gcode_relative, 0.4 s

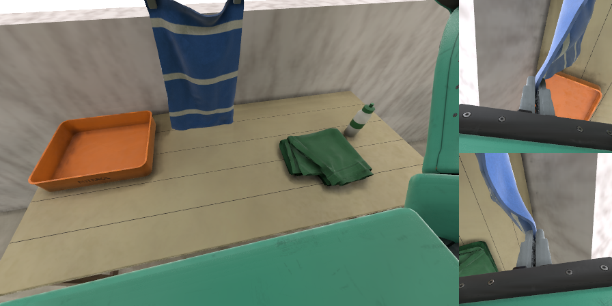R 749 -169 542, 47 0 -88, 88 0 47, 3. L 752 59 542, 47 0 -88, -88 1 -47, 3. Base. Head -12 52. Camera 130 -16 658, 60 -13 -79, -21 -98 0

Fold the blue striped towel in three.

T1 G91 G1 X-0.4 Y0.9 Z0.0 A0.0 B0.0 C0.0 S0.8
T2 G91 G1 X0.1 Y0.8 Z-0.1 A0.0 B0.0 C0.0 S1.4
